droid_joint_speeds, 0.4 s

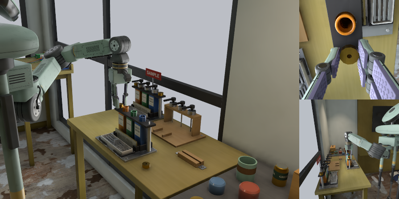R joints -38 107 66 116 64 102 27, 576 -161 138, 0 0 -100, -93 37 0, 26. Torso joints 561. Camera -271 -987 545, 75 59 -32, 62 -78 2

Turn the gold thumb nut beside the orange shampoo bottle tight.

[0.02, -0.03, -0.01, -0.01, 0.02, 0.02, 2.08, 0.81, 0.000]
